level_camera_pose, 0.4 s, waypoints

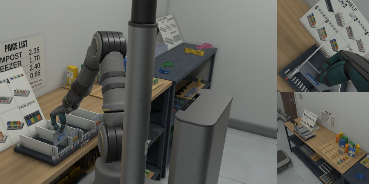R -266 634 1173, 6 100 -2, -91 7 41, 0, tips 13 32 105, 17 43 104, 5 43 103. Base. Camera 757, 2 36 93, 100 -6 0
R434658543506600498409507541000t500500500i500500500m500500500 B500500500

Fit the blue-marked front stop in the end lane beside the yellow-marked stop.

R434659544503600491409506540000t500512496i500495498m500495497
